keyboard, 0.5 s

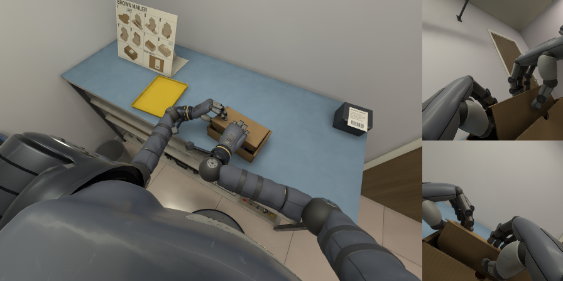R 89 545 353, 28 77 57, 45 -63 63, 29, tips 15 24 124, 21 67 125, 4 68 125, -13 69 121, -27 65 109. L 55 542 419, 89 42 -16, -44 89 -14, 2, tips 13 -31 124, 21 -49 124, 5 -48 123, -13 -46 121, -27 -49 109. Base. Head 26 60. Camera 1452, 0 87 50, 100 0 0

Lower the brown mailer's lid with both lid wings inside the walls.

R> f1 s1 x15 thumb 0 -2 0 middle 0 1 1 L> f1 x2 thumb 0 18 13 index 1 -9 6 middle 0 -7 6 ring 0 -3 2
